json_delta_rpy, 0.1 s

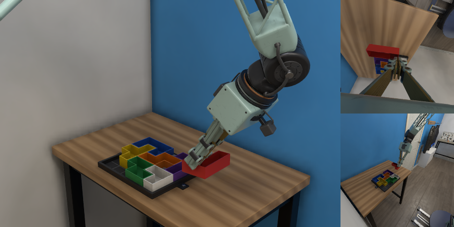R 818 125 111, -10 56 -82, -99 -11 5, 0. Camera 127 -513 607, 64 67 -37, 72 -69 0

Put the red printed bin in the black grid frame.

{"arm": {"position": {"x": -2.8, "y": 12.9, "z": 1.3}, "rotation": {"roll": -1.8, "pitch": 0.4, "yaw": -3.8}}}
